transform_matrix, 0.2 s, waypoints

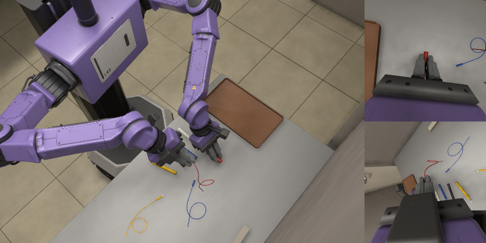R 567 -189 196, 57 28 -77, -35 -77 -54, 5. L 594 -81 37, 49 -11 -87, -18 -98 3, 11. Camera 793 -459 1120, -30 35 -89, 82 57 -6
right matrix: 0.744 -0.349 0.569 0.567 -0.576 -0.767 0.282 -0.189 0.338 -0.538 -0.772 0.196; gripper: 0.005
left matrix: 0.856 -0.180 0.485 0.594 -0.143 -0.983 -0.112 -0.081 0.497 0.027 -0.867 0.037; gripper: 0.011

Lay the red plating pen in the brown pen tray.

right matrix: 0.744 -0.349 0.569 0.566 -0.576 -0.767 0.282 -0.188 0.338 -0.538 -0.772 0.196; gripper: 0.000
left matrix: 0.865 -0.224 0.450 0.577 -0.128 -0.964 -0.233 -0.082 0.486 0.143 -0.862 0.079; gripper: 0.000
